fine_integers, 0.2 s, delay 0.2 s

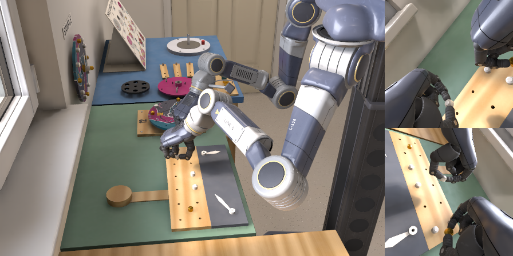R 425 -28 47, 0 0 -100, 67 74 0, 3, tips 17 34 106, 18 58 108, 6 45 63, -10 43 56, -22 42 51. L 454 99 49, 0 1 -100, -97 23 1, 3, tips 18 -34 106, 19 -58 108, 6 -45 62, -10 -42 56, -22 -41 51. Base. Camera 358 1080 760, 4 -85 -52, -100 -5 -1
42458,-2843,4738,-11344,-29295,-39,266,1742,3414,10601,1827,5844,10772,636,4516,6269,-1033,4304,5570,-2178,4159,5076,45377,9929,4860,-19507,24615,132,268,1785,-3399,10600,1866,-5818,10763,640,-4515,6248,-992,-4202,5617,-2167,-4140,5129,0,0,0

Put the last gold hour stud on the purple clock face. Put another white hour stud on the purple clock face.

40674,-10268,5437,-12335,-28943,42,7,1802,4001,10359,1893,5270,10503,639,4436,6322,-1057,4338,5549,-2135,4155,5072,48907,403,5579,-16988,26361,14,0,1850,-3935,10352,1957,-5258,10511,643,-4517,6240,-1040,-4155,5665,-2104,-4058,5192,-8,-12,0
